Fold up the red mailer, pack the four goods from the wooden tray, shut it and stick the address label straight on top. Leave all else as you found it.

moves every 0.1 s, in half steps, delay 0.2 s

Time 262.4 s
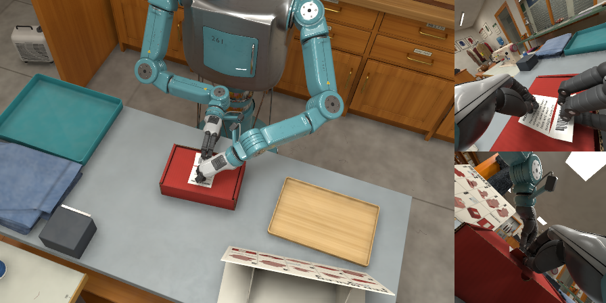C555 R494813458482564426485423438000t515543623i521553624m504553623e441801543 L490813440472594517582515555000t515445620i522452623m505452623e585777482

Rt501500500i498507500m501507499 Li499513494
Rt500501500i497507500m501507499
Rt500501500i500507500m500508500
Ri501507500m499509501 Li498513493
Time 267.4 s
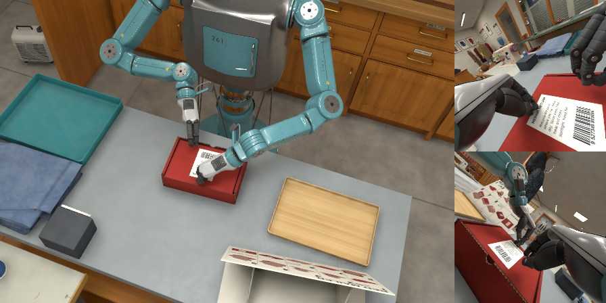C555 R481806468515589457512455412002t515543624i521559626m504560626e406780546 L490814440471594517582515555000t512444619i520453623m504457618e585778482

R471498464537464490500i500494499m500494499
R471498464535468492500t500501499m500499499e500442467
R479510468527474492500t501511496i499491497m501497499e513480472
R491538479518482494500t503522490i499485493m501495497
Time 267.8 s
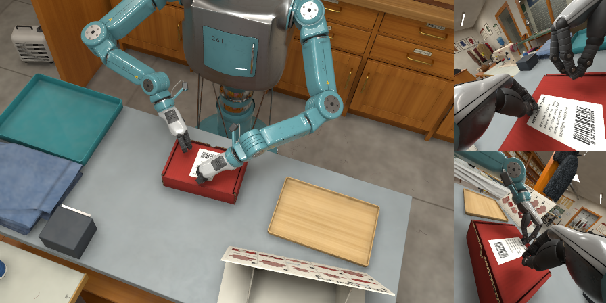C555 R475805462530595489535478409000t515542625i521553626m504553625e401762540 L490814440471594517582515556000t512444619i520453623m504457618e585778482

R496554491509490498500t504528487i498481491m501492496
R499552496
R499536498t504524488
R499518498
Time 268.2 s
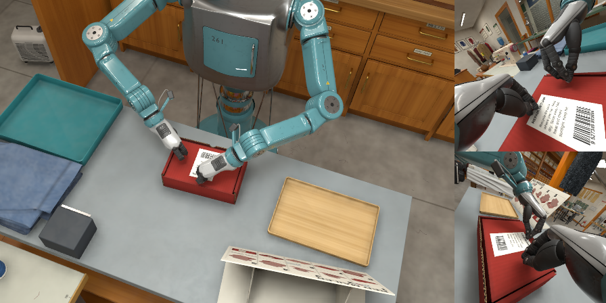C555 R473812460533594503545486412000t514547623i523551625m505552624e404765538 L490814440471594517582515555000t512444619i520453623m504457618e585778482

hold
hold
L510528509505502497500
L515522514505504497500
L516516518504504499500
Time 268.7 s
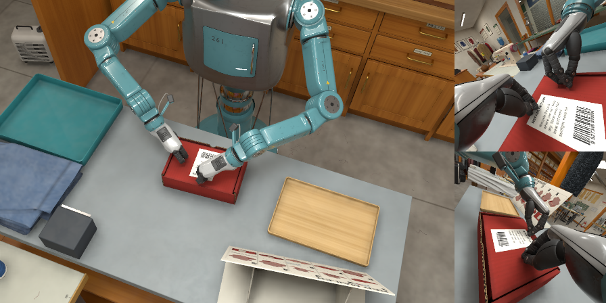C555 R473814459534594502545485412000t514548623i523551625m505550622e404766538 L490814440472594517582515555000t512444619i520453623m504457619e585778482

L516512520502504499500
L515508522502504499500e521496505
L514506528
L514506536
